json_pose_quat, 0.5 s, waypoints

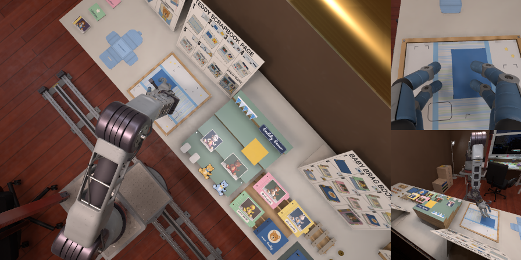R 656 345 66, 6 58 -81, 100 -4 5, 48, tips 18 -32 147, 18 32 147, -18 33 147, -18 -33 147. Base. Camera 620 -13 1192, 3 6 -100, 75 -66 -1
{"arm": {"position": [0.656, 0.345, 0.066], "rotation": [0.196, -0.680, -0.666, -0.237], "gripper": 0.048, "thumb": [0.018, -0.032, 0.147], "index": [0.018, 0.032, 0.147], "middle": [-0.018, 0.033, 0.147], "ring": [-0.018, -0.033, 0.147]}, "base": [0.000, 0.000, 0.000]}

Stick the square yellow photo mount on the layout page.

{"arm": {"position": [0.683, 0.235, 0.109], "rotation": [0.123, -0.648, -0.688, -0.304], "gripper": 0.022, "thumb": [0.018, -0.018, 0.147], "index": [0.018, 0.018, 0.146], "middle": [-0.018, 0.018, 0.146], "ring": [-0.018, -0.019, 0.146]}}
